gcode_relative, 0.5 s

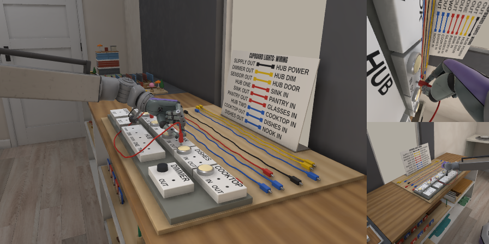R 845 -79 923, -12 -85 -51, 98 -17 5, 0, tips 16 41 121, 16 62 122, 7 32 70, -8 29 64, -17 31 56. Base. Camera 430 -766 1212, 51 81 -30, 85 -53 -1

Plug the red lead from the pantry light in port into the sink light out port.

G91 G1 X0.6 Y-1.6 Z-2.5 A13.8 B-1.1 C0.4 S0.0
